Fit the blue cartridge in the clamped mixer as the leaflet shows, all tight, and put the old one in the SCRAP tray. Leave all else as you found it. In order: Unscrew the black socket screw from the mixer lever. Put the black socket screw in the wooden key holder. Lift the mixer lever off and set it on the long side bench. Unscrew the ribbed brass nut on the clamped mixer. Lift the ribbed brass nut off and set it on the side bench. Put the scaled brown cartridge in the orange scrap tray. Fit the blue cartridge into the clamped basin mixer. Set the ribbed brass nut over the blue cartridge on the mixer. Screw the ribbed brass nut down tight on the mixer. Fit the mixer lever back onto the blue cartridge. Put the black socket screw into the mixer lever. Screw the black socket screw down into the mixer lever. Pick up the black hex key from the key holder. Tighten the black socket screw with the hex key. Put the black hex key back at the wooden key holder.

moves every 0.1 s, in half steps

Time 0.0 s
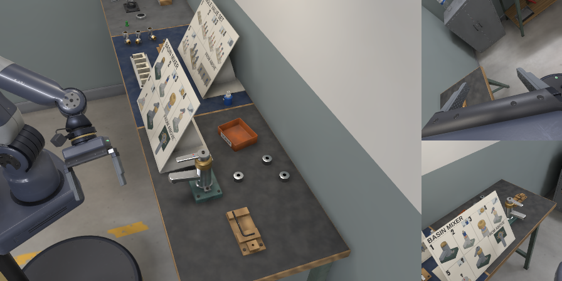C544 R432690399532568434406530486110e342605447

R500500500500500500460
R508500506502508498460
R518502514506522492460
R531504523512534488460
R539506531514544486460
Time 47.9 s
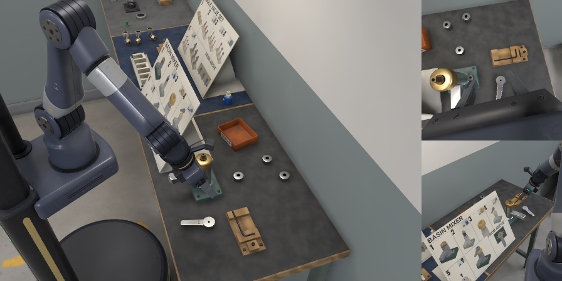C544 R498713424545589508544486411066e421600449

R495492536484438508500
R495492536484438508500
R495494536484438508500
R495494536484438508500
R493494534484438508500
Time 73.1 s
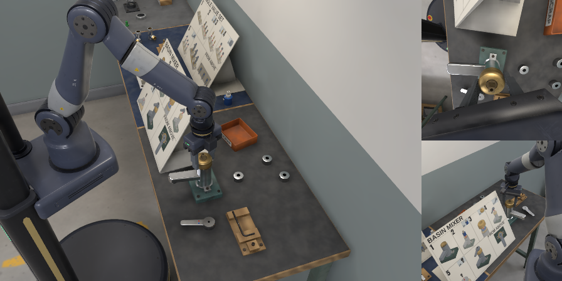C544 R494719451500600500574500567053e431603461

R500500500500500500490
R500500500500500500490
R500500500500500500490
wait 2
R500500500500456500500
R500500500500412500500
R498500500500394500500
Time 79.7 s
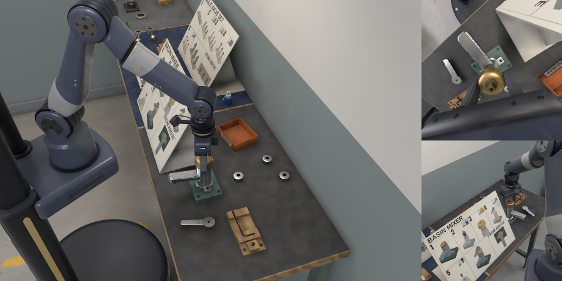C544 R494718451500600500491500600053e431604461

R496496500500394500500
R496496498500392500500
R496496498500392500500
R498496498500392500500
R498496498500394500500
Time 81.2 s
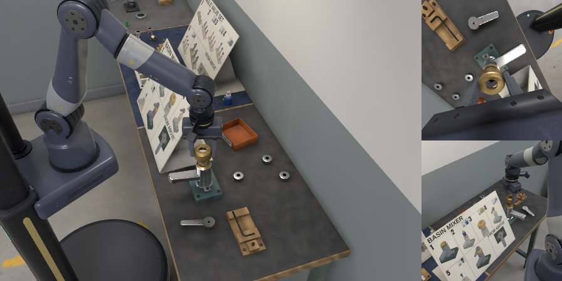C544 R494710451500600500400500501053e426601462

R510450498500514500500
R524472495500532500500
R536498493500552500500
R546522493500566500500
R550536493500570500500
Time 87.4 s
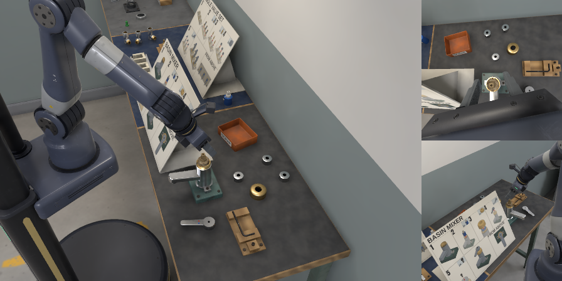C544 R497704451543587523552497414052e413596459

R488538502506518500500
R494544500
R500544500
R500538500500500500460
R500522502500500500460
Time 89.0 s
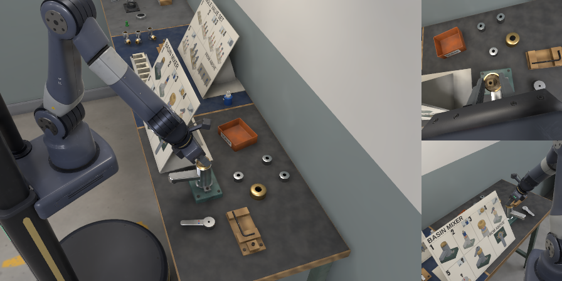C544 R495716451545587522544500410033e420599456

hold
R500482500
R500462500
R502450502500498500500
R506450504500492500500
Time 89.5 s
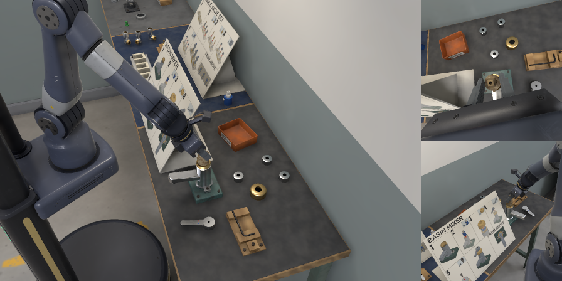C544 R496709451544587523545500411033e415597458

R518462510500478500500
R530476515500462500500
R536486517500452500500
R539486519500448498500
R539488521500448498500
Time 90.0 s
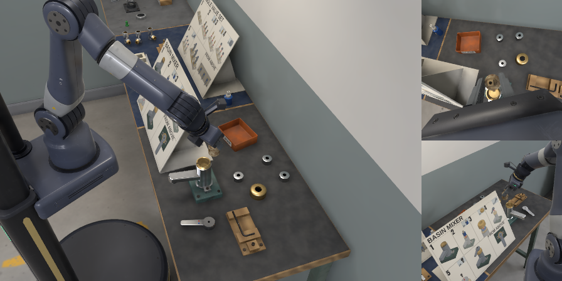C544 R504702456532587538576500435033e421599456

R541488523500446500500
R541494527502448500500
R541498531500446500500
R541508543500446498500
R540520557500450498500
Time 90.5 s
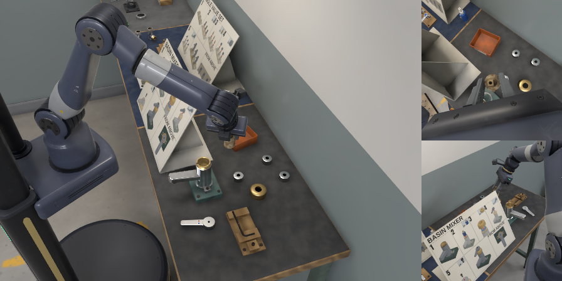C544 R516703465510587549598500480033e437608455

R538534571502456500500
R534546579500466500500
R526552581500476500500
R518554582500484498500
R516556580500488498500
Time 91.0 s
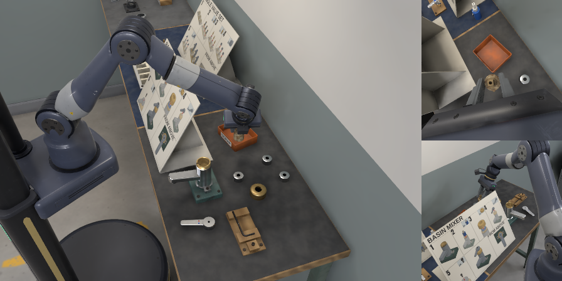C544 R523716486497587549600500506033e452619462

R514556580500490500500
R512544564502492500500
R509532546502494498500
R505514522500496498500
hold
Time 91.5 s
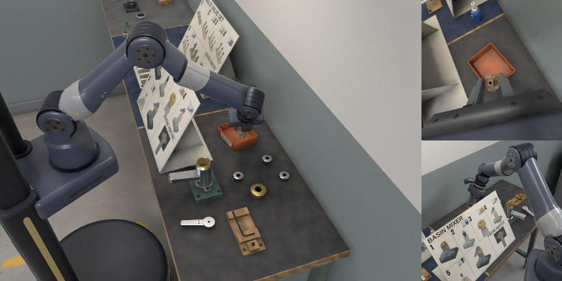C544 R526725499494587549599500512033e459627469

R498498500
R498498500
hold
hold
hold
R496496498
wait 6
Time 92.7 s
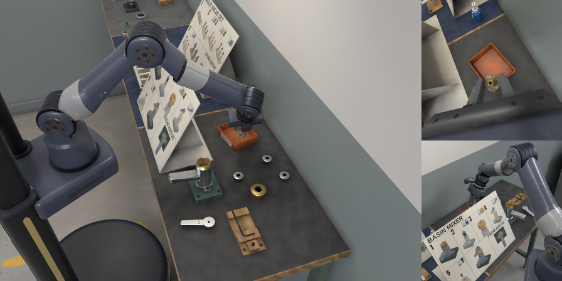C544 R526725499494587549599500512033e459626469

R495502524
R493508550
R492516558
R491526550502500500500
R493536532
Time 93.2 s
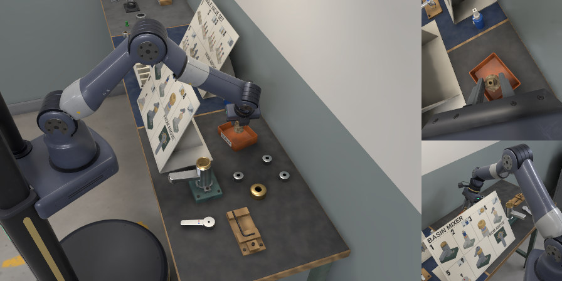C544 R525728508494587549599500512033e460628474

R496544514
R500542502
R498536500
R498522498
R498510498
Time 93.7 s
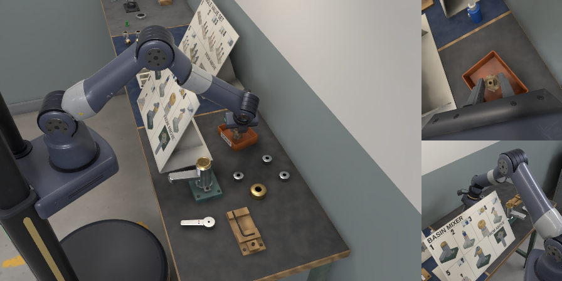C544 R524739512494586550599500512033e463633476

hold
hold
R498504500500502500517
hold
R498502500
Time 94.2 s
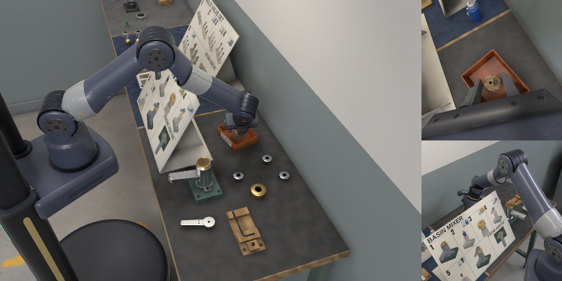C544 R524740512494586550599500512048e464633476

hold
hold
hold
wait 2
R500480500
R498460500
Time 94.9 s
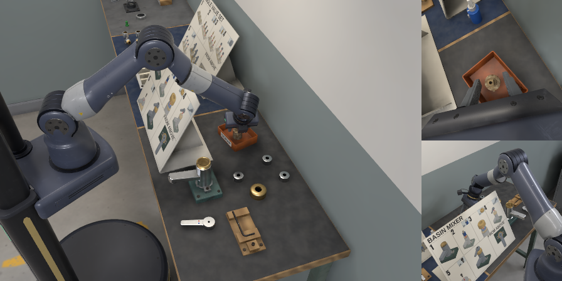C544 R524737512494586550599500512050e463632476

R498448500
R496452504500500500508
R493462526500504500500
R489474550500510500500
R486488574500514500500
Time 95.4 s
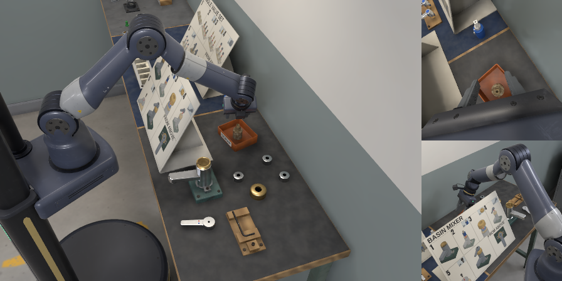C544 R523727519497586550600500507058e458626478

R482498586500516500500
R481500597500518500500
R481500597500518500500
R482500594500518500500
R482500588500518500500
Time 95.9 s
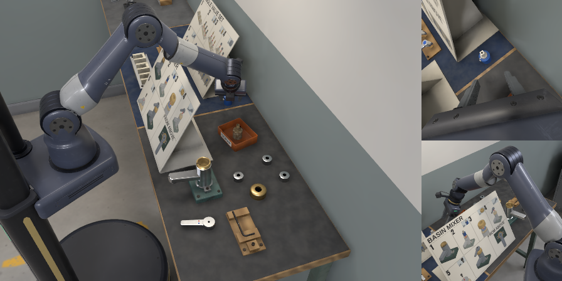C544 R518728545505587550600500490058e453624491

R484500574500514500500
R489498554500510500500
R495498528
R496498508502502500500
hold
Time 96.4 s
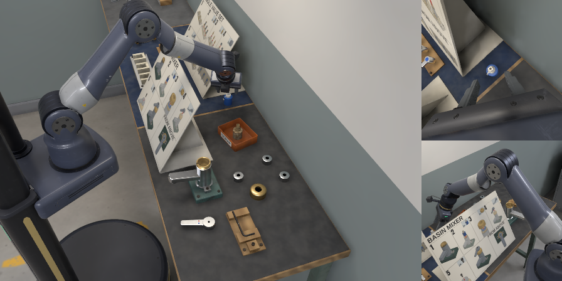C544 R516728555508587549599500484058e451624498

hold
hold
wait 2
R500500496
hold
hold
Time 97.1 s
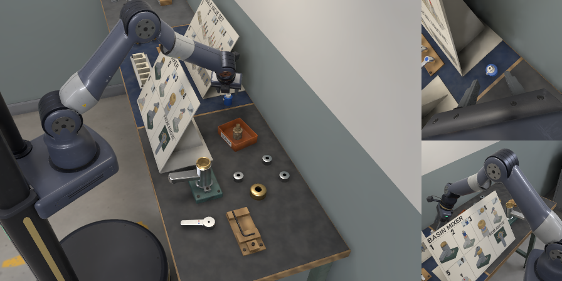C544 R516728554508586550599500484058e451624497

hold
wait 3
R500510510496510500500
R503522522492520502500
R503528530492524502500
R503530530492524500500
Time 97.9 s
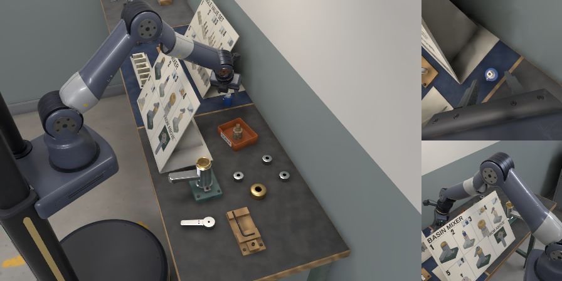C544 R517733559514589544595500470058e451627501

R503528522494516500500
R500526514498510500500
R502524508500504500500
R500520506500500500460
R500512502500500500460
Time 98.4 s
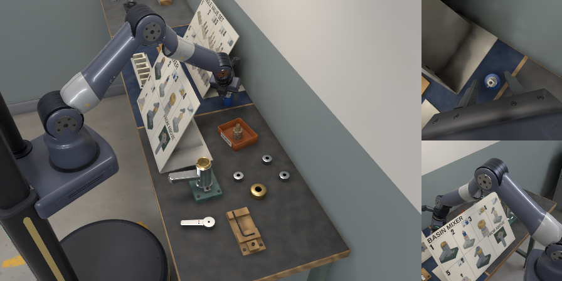C544 R518740563516590541593500464053e453632506

R500502500500502500460
R500498498500502500460
R498498498500500500460
hold
hold
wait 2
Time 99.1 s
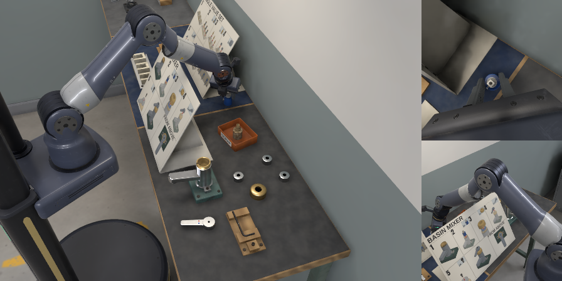C544 R518740563516590541593500463033e453632506

R500478498
R500458492
R499450472
R503456450500498500500
R506460424
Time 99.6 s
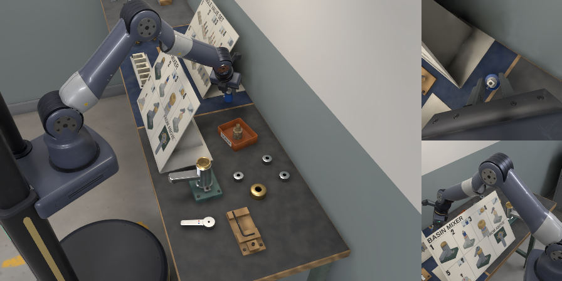C544 R518731557516590541593500464033e450626502

R506464406500498500500
R505464396500498500500
R505464396500498500500
R507464396500498500500
R507464396500496500500
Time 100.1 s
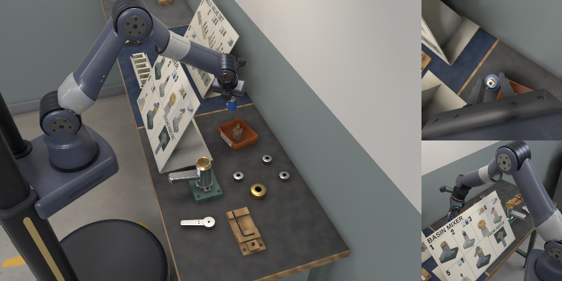C544 R520722531516590541594500465033e448617487

R505466396
R505466398498498500500
R505466398498498500500
R507466398
R507464396500498500500
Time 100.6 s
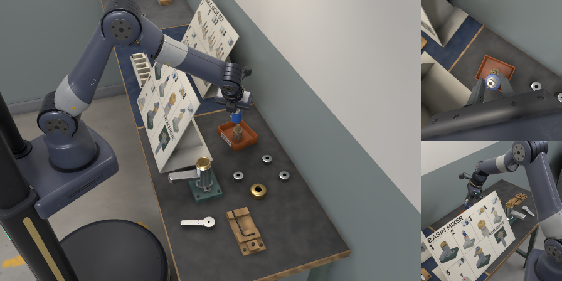C544 R523713503515590541595500467033e444612473

R505466400
R501466398500498500500
R497468396500496500500
R487472394
R477478399498498500500
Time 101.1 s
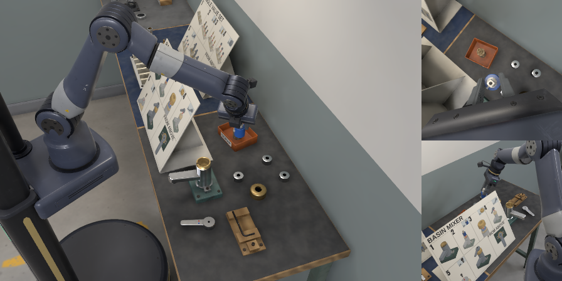C544 R523705478514590542595500470033e442610461

R459484403
R446492411500498500500
R432500422500498500500
R420508432
R414512440
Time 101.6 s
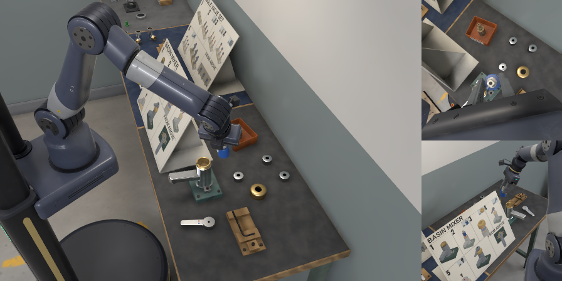C544 R508703452513590542596499471033e432605452

R415514444
R429512454
R447508467
R472506483498498502500
hold
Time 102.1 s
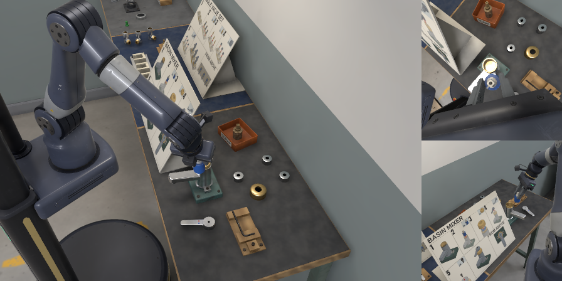C544 R491706441513590542596500472033e424602448

hold
hold
R498498500
hold
R498498502
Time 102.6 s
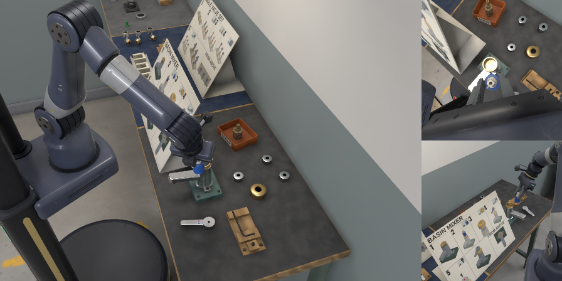C544 R491706441512590542596500472033e424602448

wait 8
R500500502
hold
hold
hold
R507504524
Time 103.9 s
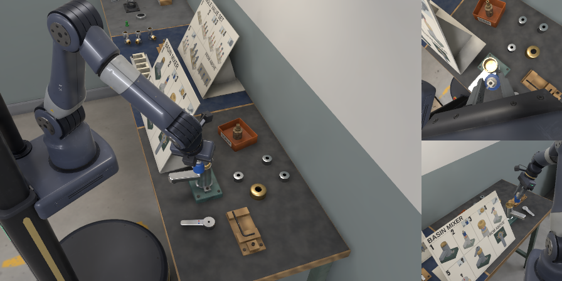C544 R491706441512590542596500472033e424602449

R513508546
R513508554502500498500
R511506548
R507504530
R502502510
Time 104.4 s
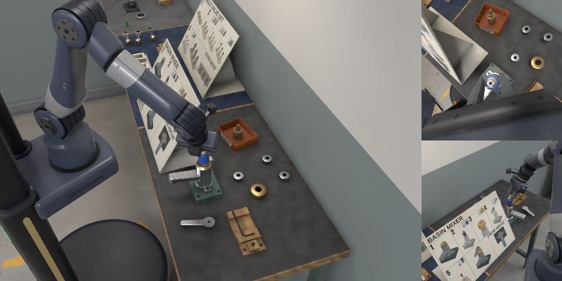C544 R494708452513590542596499472033e426602452

R500504502
R500508500
R498514500
R498518500
R500522500
